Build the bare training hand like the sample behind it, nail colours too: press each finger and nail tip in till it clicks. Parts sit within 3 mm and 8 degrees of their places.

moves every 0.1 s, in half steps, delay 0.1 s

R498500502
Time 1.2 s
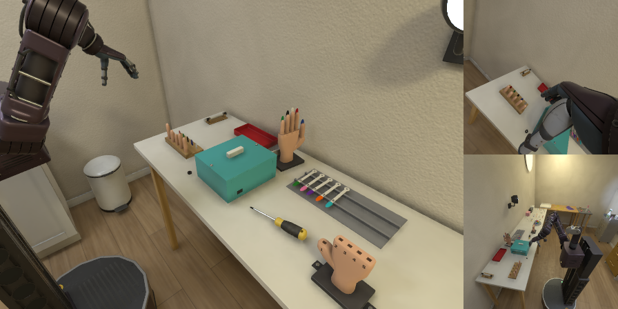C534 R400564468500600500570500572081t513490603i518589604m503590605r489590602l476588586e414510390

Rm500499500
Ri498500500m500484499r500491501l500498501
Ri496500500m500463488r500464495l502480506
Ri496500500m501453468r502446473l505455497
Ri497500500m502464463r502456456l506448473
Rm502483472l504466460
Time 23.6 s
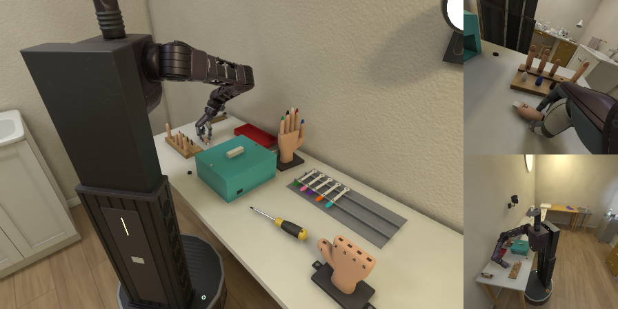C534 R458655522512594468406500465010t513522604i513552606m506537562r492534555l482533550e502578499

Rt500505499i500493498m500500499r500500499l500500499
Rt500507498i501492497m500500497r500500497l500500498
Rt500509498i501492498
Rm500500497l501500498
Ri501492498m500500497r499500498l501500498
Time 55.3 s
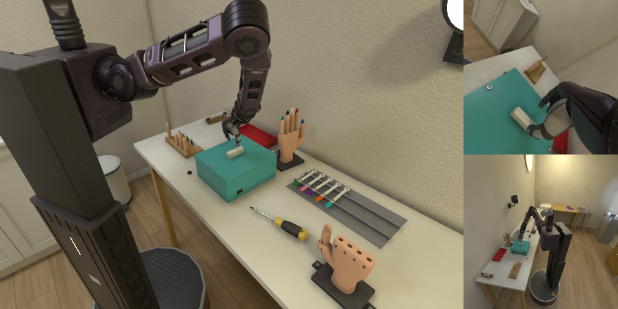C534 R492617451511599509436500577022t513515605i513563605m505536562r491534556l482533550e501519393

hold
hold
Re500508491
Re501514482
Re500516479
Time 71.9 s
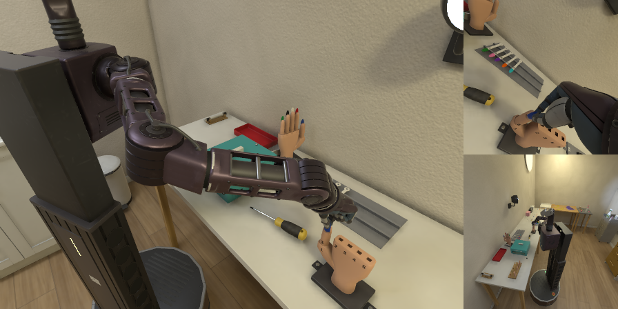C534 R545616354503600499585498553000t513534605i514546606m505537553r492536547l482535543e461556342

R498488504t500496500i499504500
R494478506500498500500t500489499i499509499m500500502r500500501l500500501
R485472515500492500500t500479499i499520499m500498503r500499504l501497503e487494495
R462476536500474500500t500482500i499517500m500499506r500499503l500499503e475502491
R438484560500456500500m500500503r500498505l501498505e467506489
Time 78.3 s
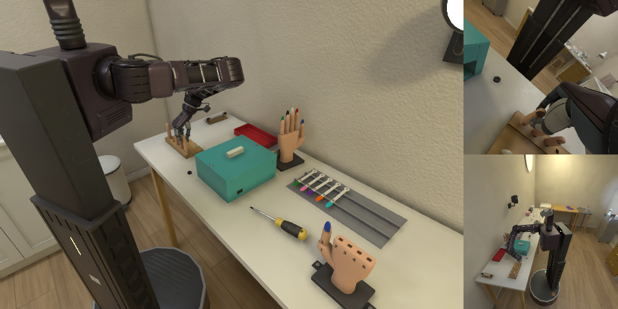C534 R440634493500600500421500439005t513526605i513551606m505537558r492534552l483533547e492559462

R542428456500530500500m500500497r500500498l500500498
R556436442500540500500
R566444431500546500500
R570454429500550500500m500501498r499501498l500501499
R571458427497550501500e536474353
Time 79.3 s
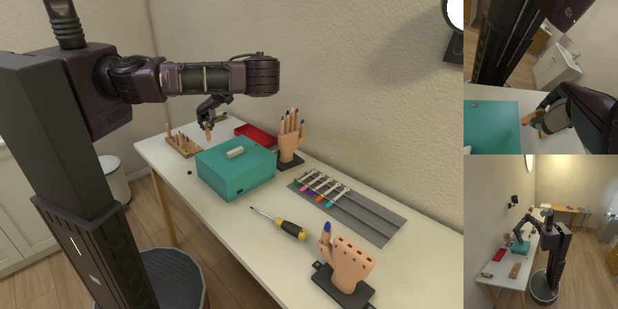C534 R473608459500600500401500514005t513526605i513551606m506538554r491534549l482534544e507549392

R569474419498554499500
R570476417498554499500
R569478419498552499500
R570478417498552499500e429502412
R570480417498554499500e433470426
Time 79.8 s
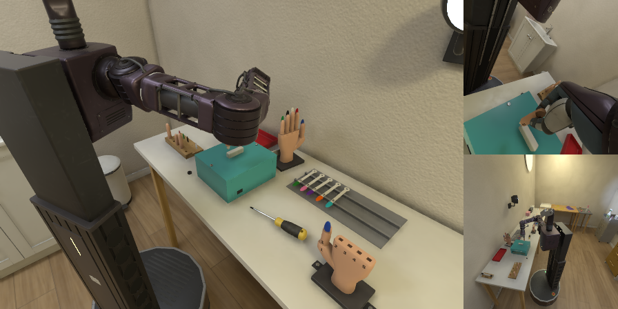C534 R493601435500600501423499563005t513527605i513551606m506538554r491535548l482535544e489555361

R570480417498554499500e437456436
R569480414498554499500
R566482415498554499500e446444462
R567484413498554499500e455436474
R564486414498552499500e459460478
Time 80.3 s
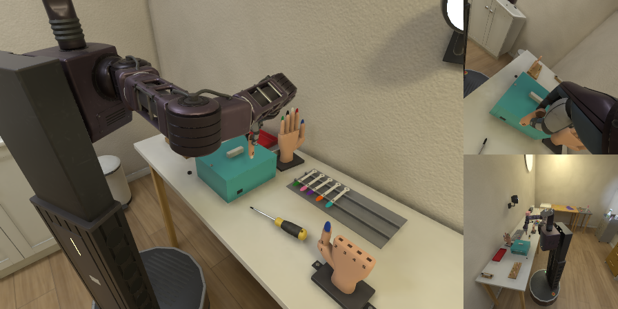C534 R511596412500600500462500593005t513527605i513551606m506538554r491535548l482535544e473542349

R563486413498554499500e463490480
R563488413498554499500e470496484
R561490412498554499500e479498489
R559492411500554500500
R560492410500554500500
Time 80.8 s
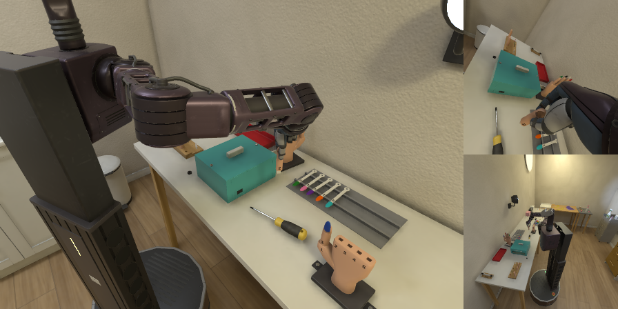C534 R528593388500600500511500599005t513527605i513551606m506538554r491535548l482535544e466540344

R560494410498556499500
R557498410498554499500
R555502411498554499500e510508503
R555506411498554499500e520512506
R554512413498552499500e522514510
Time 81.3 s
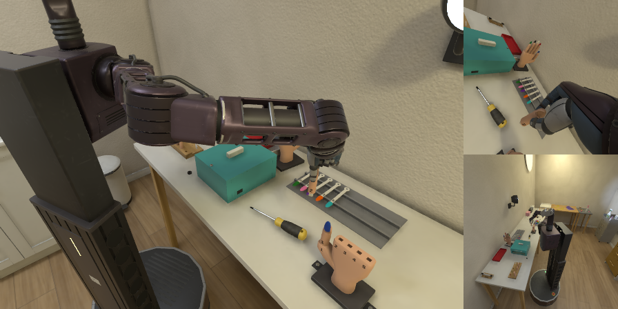C534 R541593365500600500553500585005t513527605i513551606m506538554r491535548l482535544e466541345

R550518420498548499500
R537530440498536499500
R523536462498524499500
R512530486
R503520499497504501500
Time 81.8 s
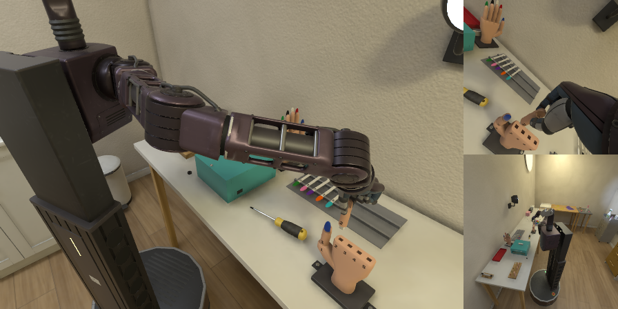C534 R551600348500600500578500562005t513527605i513551606m506538554r491535548l482535544e471545347

R499510506
hold
hold
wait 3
R499498506
hold
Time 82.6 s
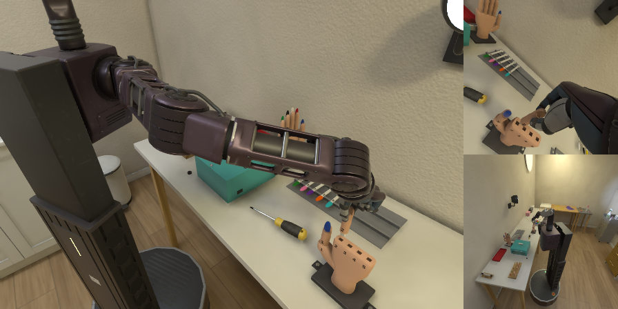C534 R552602348500600499579501562005t513527605i513551606m506538554r491535548l482535544e471545347

R499498506
hold
hold
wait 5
R496510503504498497500
R496522503506496494500
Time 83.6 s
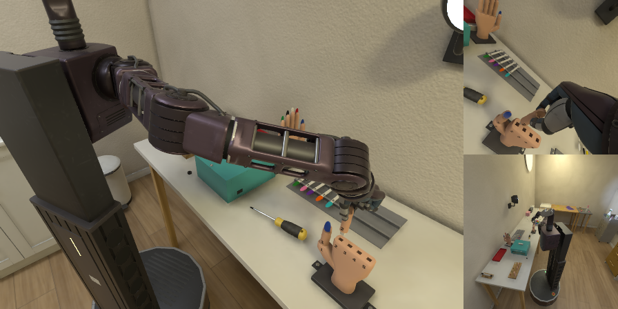C534 R552602348500600500579500562005t513527605i513551606m506538554r491535548l482535544e471546347

R496522503
R496516503
R498512504
R498508504
R498504504
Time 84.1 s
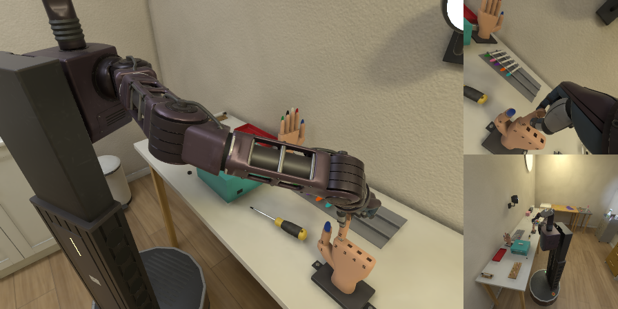C534 R551607348502600502578497563005t513527605i513551606m506538554r491535548l482535544e471550347

R498502504
hold
hold
R500508504500506500500t501514496i502486495m500499501r500500501l500500501
R500518504500510500500t503527489i505473487
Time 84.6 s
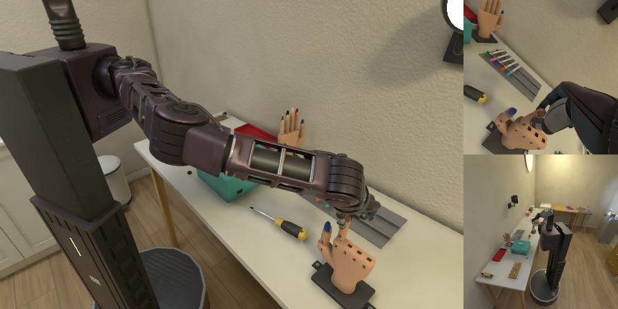C534 R551608348502600502578497563005t513527605i513551606m506538554r491535548l482535544e471550347

R498522504498508499500t506539478i509462475
R499522502t506542474i510460471m500500499r500501499l500500499
R499526502m500501499
R501530503
Rm500501499r500500499
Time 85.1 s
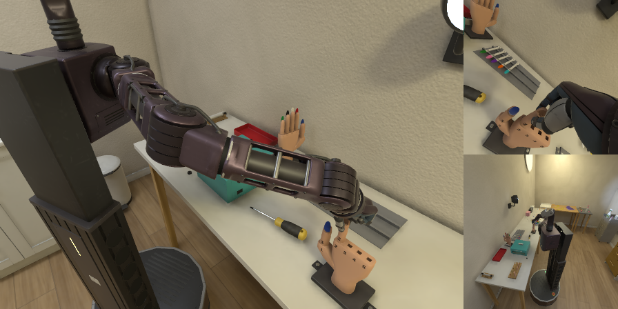C534 R551611348504600502581496559002t512530604i513552605m506538554r492536548l481535543e471551347

hold
hold
R504512505
R504500505
R504496505
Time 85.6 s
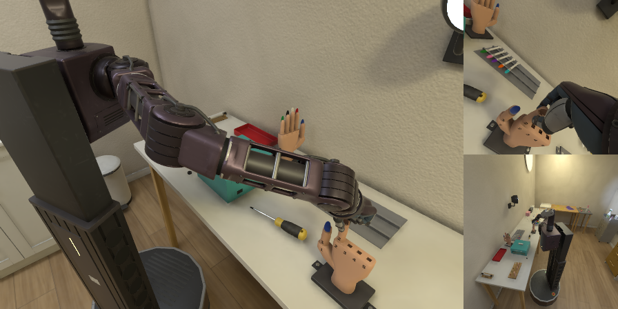C534 R551611348503600501581497559002t512530603i513553605m506538553r492536547l481535543e471551347

R503496506
R502496505500500500500
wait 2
Rt503522490i505476490
Rt500501500i500499500
R502494505t500498500i500503500
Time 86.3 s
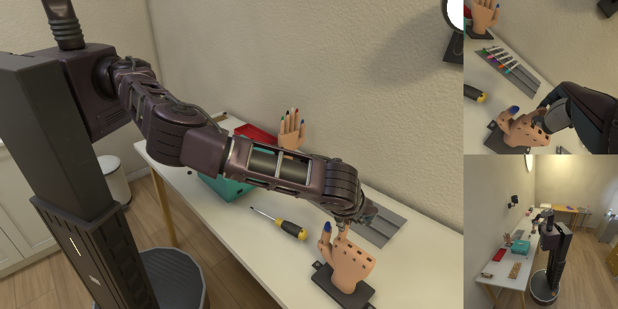C534 R551610348502600502581497559004t512528604i513552605m506538553r492536547l481535543e470550346

R500486504t500497500i500505500
R498472508500498500500t500490499i500511500m500500502r500500501l500500501e496494498
R491460518498494499500t501484499i500512500m500499505r500499504l500499503
R474460545496482498500t501485499m500498506r500499503
R457466572497468496500t500493500i500504500m500499506r500499505l501499504
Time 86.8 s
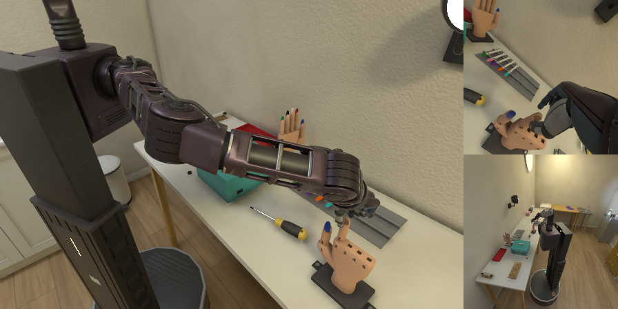C534 R550604351503600501579497562023t513515604i513564605m506537556r492535550l481534545e467546345

R445476591497458496500t500499501m500500504r500499504l501499503
R441486598496454495500t500502501m500500503r500499504l501499503
R440496599496452495500e481496492
R437500600497452496500t500501500e483502493
R434502601497452496500r500500501l500500501e493504496
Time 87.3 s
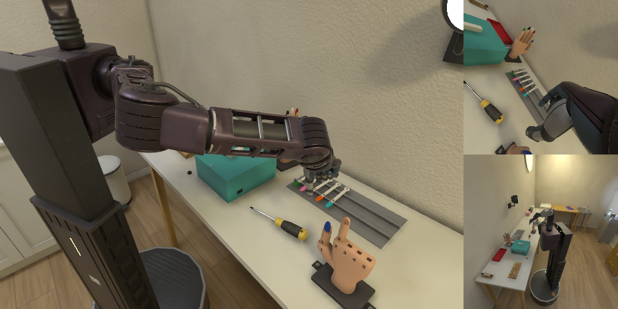C534 R536600374507600499549498587027t513512605i513566605m506536562r492534555l482532549e460541342

R434504601498452495500
R435506599498452495500
R435506599500452496500
R434508598500452496500e520506509
R435508596500452496500e525512509
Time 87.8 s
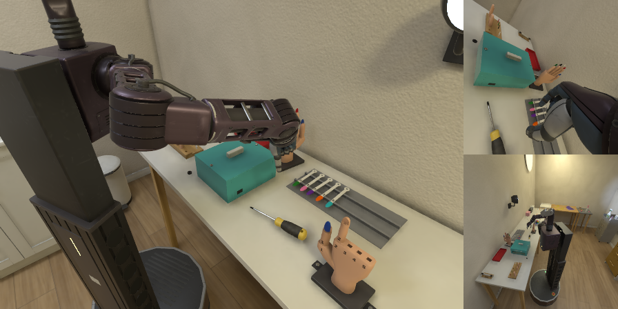C534 R519601399512599501508498600026t513513604i513566605m506536562r492534556l482532550e461540343

R432510597501452494500e534510514
R432510597501452494500e542506518
R431512595501452494500e550508525
R432512593503452495500e556510530
R432512593502452496500e567510540
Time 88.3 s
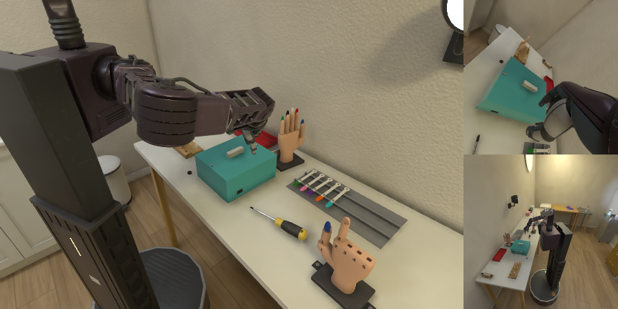C534 R502604424516598507465499594026t513513604i513566605m506536562r492534556l482532550e473542348

R430512592502454496500e573512550
R427514593503454495500e578514562
R428512591505454496500e578520571
R428514591505452496500e579526586
R429516589505452496500
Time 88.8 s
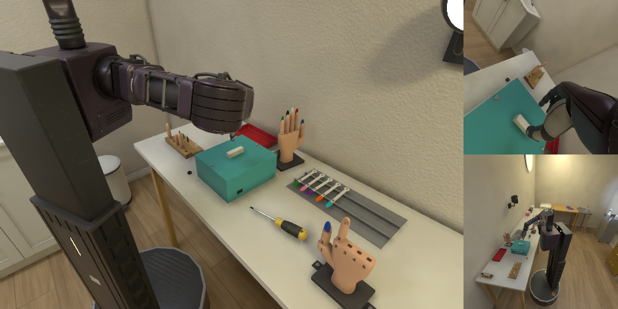C534 R483608448515597517429499570026t513513604i513566605m506536562r492534556l482532550e494546366

R429516586506454497500
R426514587506454497500
R426516587505454498500
R426516587505454498500e536534635
R427516586505454498500e523530635
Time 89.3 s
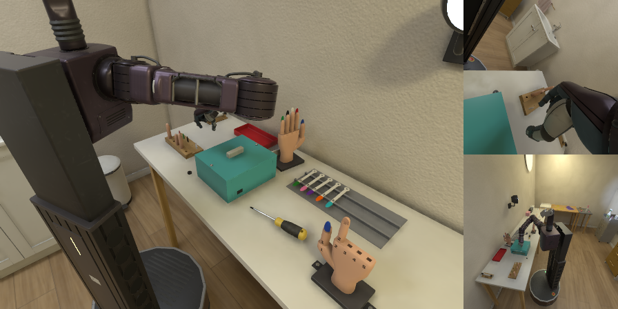C534 R464612471509596526406499534026t513513604i513566605m506536562r492534556l482532550e508556399

R424518586508452498500e508528641
R423518584507454499500e495526636
R422518583507454499500
R424518582507454499500
R422520581506454501500
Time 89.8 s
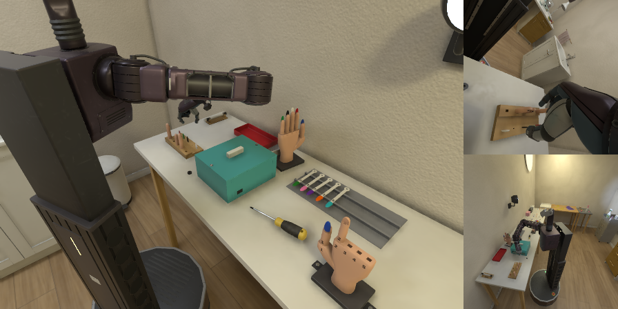C534 R445617494497594533400500492026t513513604i513566605m506536562r492534556l482532550e506563435

R422522581506454501500
R422522581508454502500
R424522577508456502500
R427524572506458501500
R439524558506466501500
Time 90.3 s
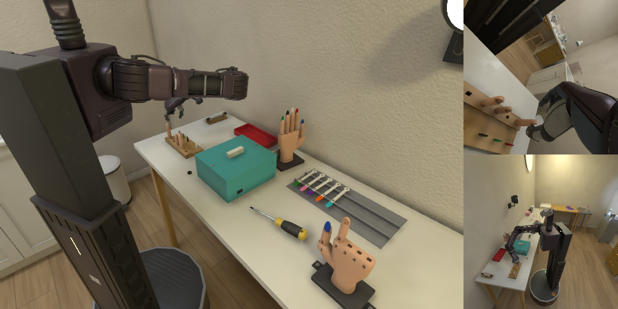C534 R423623517480592533414500448026t513513604i513566605m506536562r492534556l482532550e487571464

R455524542504476502500
R474520523502486501500
R491516509
R497510501503500499500
hold
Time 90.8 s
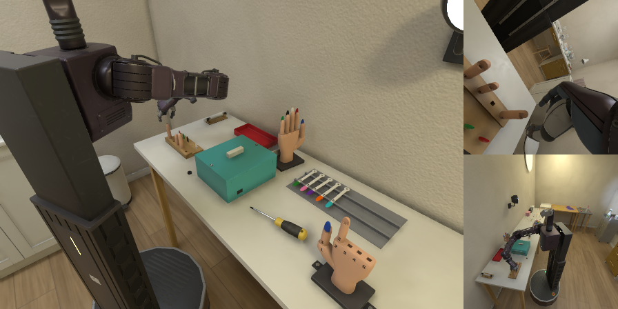C534 R416628523475592531421499438026t513513604i513566605m506536562r492534556l482532550e478575471

hold
hold
hold
R499500497
R498500495
hold
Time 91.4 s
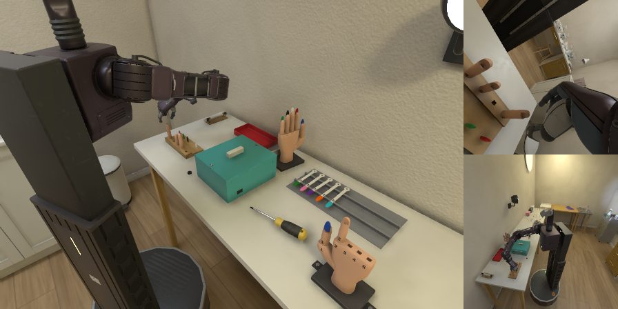C534 R416629523475591532421500439026t513513604i513566605m506536562r492534556l482532550e478575471

hold
hold
R496518498t500505500i500495500
R496536498
R498540499i500495500
R498536499t500504500i500495500
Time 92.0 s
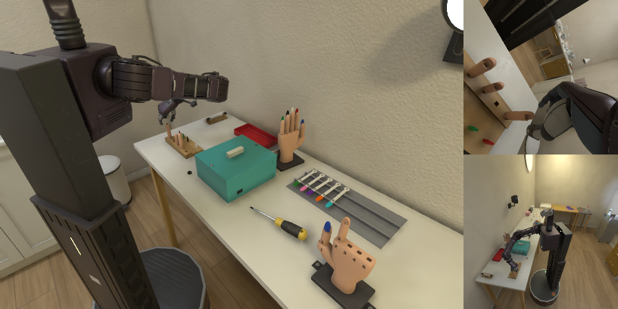C534 R416634523475591532421500439020t513517604i513562605m506536562r492534556l482532550e477578470

R498526499t500504500i500495500
R498516499i500495500
Rt500504500i500495500
Rt499504500i500495500
R497500501t499504500i500494500
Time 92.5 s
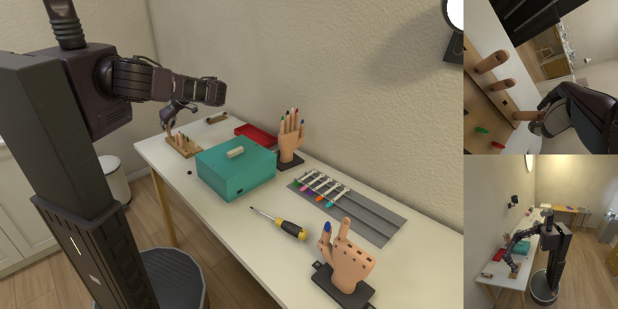C534 R416638522475591532421500439012t513521604i513555606m506536562r492534556l482532550e476580470

Rt500504500i501494500
Rt500504500i500494500
Rt500502499i500497499
R498498499t501507498i501493497m500500499r500500498l500501499
R498490499t501508498i501492497m500500497l501500498
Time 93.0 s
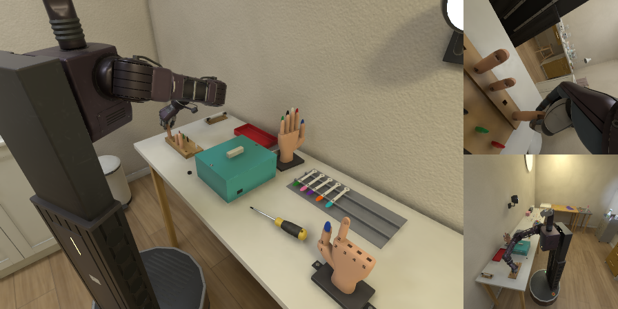C534 R416638523475591532421500439007t512524604i513550606m506536562r492534555l482533550e476580470

R498478499t501509498r500500497
R500458496500502500500m500500497l501500498
R507442490500506500500m500500497r500500498l500500498
R530434473500516500500r500500498l500500498
R555436452500528500500
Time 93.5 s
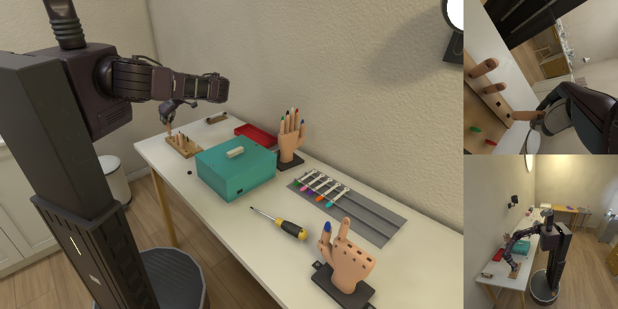C534 R419627520477591534418500443006t513525604i513550605m506537557r492534552l482533547e483574467

R570440438500536500500m500500497r500500498l500501498
R575446432499538502500
R576454430499540502500
R575458429498542499500m500501499r500501499l500501499
R575458429498542499500
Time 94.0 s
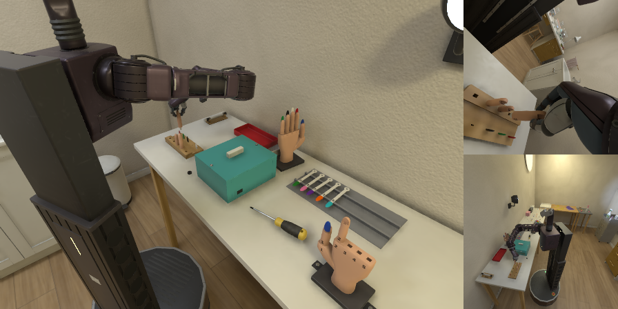C534 R438614505489591539404500472006t513525604i513550605m506537554r492534550l482534545e504564441

R576460427500542500500
R576464425500542500500
R575464424498542499500r500501499
R573466423498544499500
R573466423500544500500
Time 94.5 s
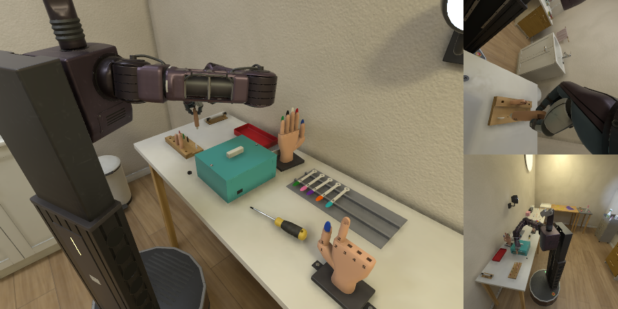C534 R459604485505591541401500511007t513525604i513550605m506538554r492535549l482534544e509555405

R574468422500544500500
R572470421500544500500
R570470420497544501500
R569470419497544501500e435480384
R571470418498544499500e425486394
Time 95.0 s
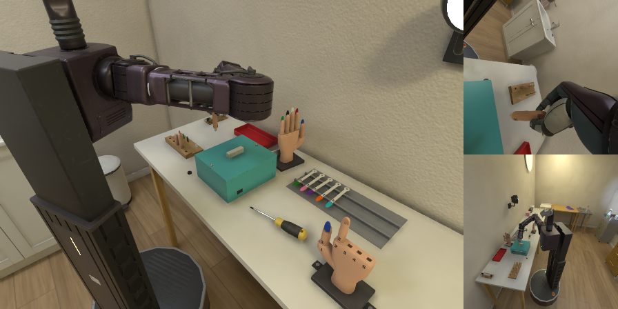C534 R479596464520591535413500550007t513525604i513550605m506538554r492535548l482534544e497547371

R570472417500546500500e419492402
R568474416500546500500
R568476416498546499500
R568476416498546499500
R566476415498544499500
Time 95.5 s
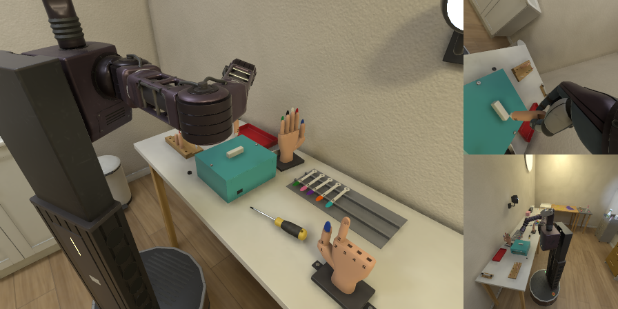C534 R498589441533591524441500581007t513525604i513550605m506538554r492535548l482534544e475544350

R565476412498544499500e432496461
R563478411498546499500e439500470
R561480412500546500500
R562480411500546500500
R562482411498546499500
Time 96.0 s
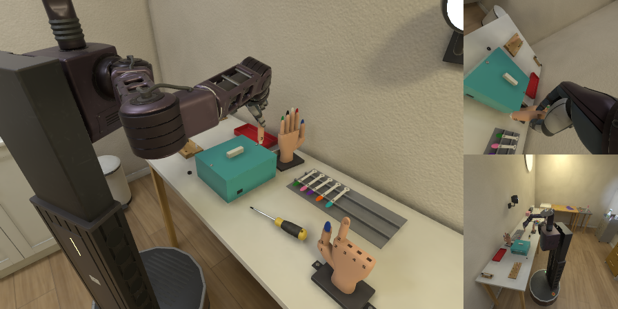C534 R516583416539592509479499598007t513525604i513550605m506538554r492535548l482534544e459543342

R562482411498546499500e469488490
R558484409498546499500e476492494
R557486406498546499500e484492496
R557488406498546499500
R555492407498546499500
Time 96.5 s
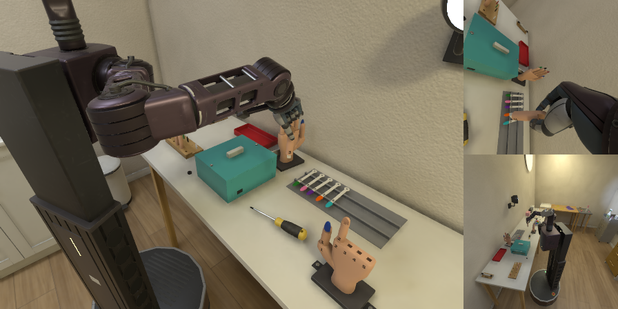C534 R533579387539592490524500597007t513525604i513550605m506538554r492535548l482534544e453540340

R554496404498546499500
R555498402498546499500
R552502403498544499500e515496506
R551508405498544499500
R548520406498544499500
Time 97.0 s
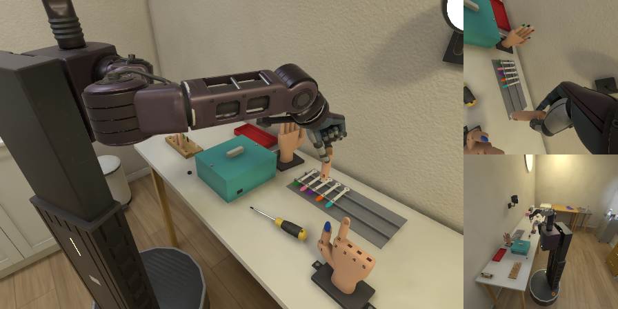C534 R547579360532592475561500579007t513525604i513550605m506538554r492535548l482534544e455537341

R545534413498542499500
R533552434498532499500
R522566459498520499500
R511570483498510499500e517536502
R503562499
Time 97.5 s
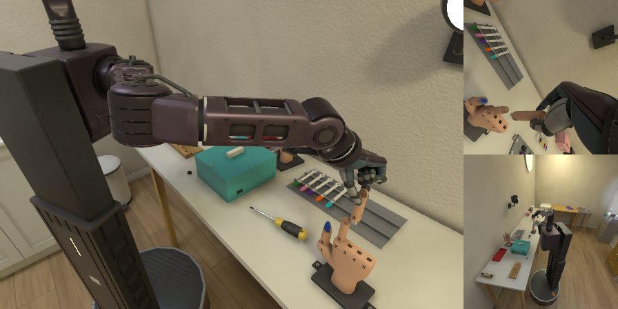C534 R555593344525591468579500561007t513525604i513550605m506538554r492535548l482534544e461541342

R497546505
R497526505
R498510504
hold
hold
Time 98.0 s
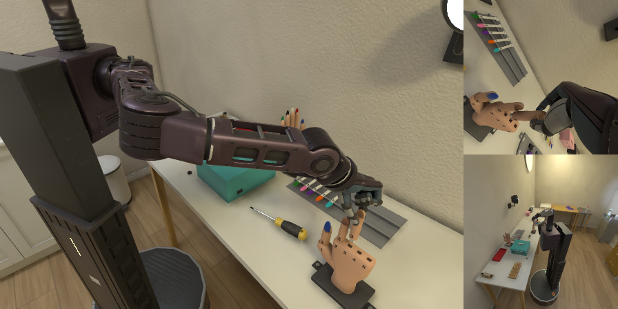C534 R555600344525591468579500561007t513525604i513550605m506538554r492535548l482534544e462544342

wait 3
R501498507
hold
R499498506
hold
hold
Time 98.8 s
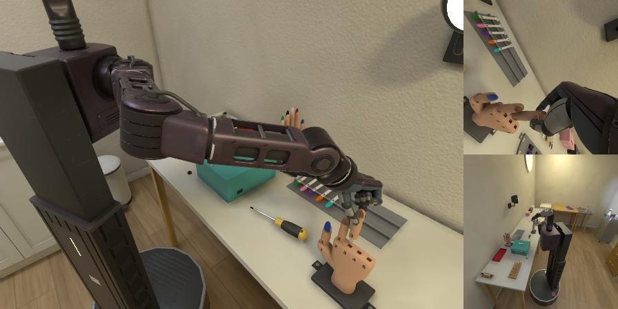C534 R555600344525591468579500561007t513525604i513550605m506538554r492535548l482534544e462544342

hold
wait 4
R498510504
R497522505501498498500
R500522504
R498516504500500500500
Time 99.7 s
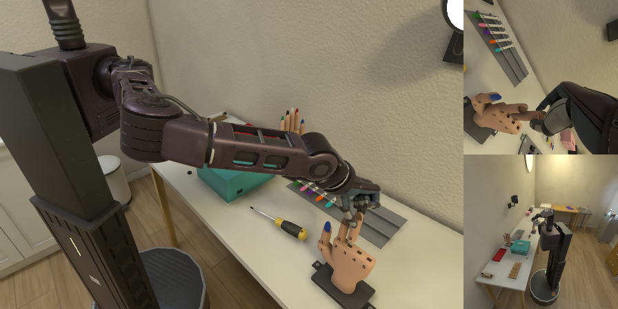C534 R555603345526591468579499562007t513525604i513550605m506538554r492535548l482534544e462546342

R498512504
R498508504
R498504504
hold
R500500504
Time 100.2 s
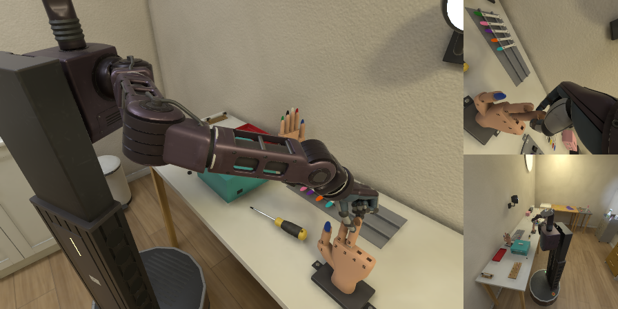C534 R555605345525591468579500562007t513525604i513550605m506538554r492535548l482534544e462547342

hold
Rt501512497i502488496
R498508504500508500500t503525490i505476488m500499501r500500501
R501520503500516500500t505537480i508464477
R501524503500512500500t506541475i509462472m499500500r499500499
R502522501m500501499l500500499e512512504
